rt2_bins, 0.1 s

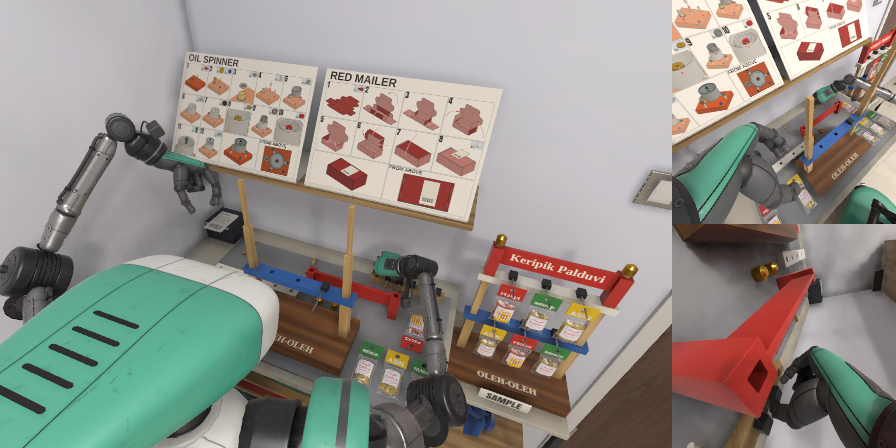R 680 -301 52, 58 -16 -80, 26 97 -1, 16, tips 15 25 125, 15 68 126, 7 43 74, -10 40 66, -21 39 60. L 493 164 396, -30 -29 -91, -85 51 12, 44, tips 15 -17 125, 23 -77 126, 6 -76 126, -10 -40 66, -21 -39 60. Base. Camera -146 -213 841, 80 8 -59, 12 -99 3

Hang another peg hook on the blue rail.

0 128 128 128 128 128 128 212 128 128 128 128 128 128 128 128 128 128 128 128 128 128 128 128 128 128 128 128 128 139 128 128 128 128 128 128 128 128 128 128 128 128 128 128 128 128 128 128
